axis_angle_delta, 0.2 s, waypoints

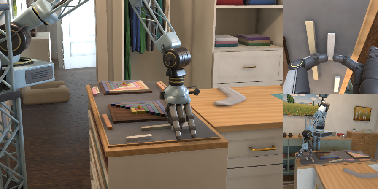R 347 -636 34, 0 0 -100, -58 -82 0, 12, tips 0 -20 158, 30 117 164, 0 16 160, -30 117 163. Base. Camera -917 -1480 575, 75 60 -26, 63 -78 0

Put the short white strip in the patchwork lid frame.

position: 0.2 0.9 2.0; rotation: 0.03 0.01 -1.00 0.5; gripper: 0.0; thumb: 0.0 0.3 -0.2; index: 0.0 -0.4 0.3; middle: 0.0 -0.5 -0.2; ring: 0.0 -0.4 0.3
base: 0.0 0.0 0.0
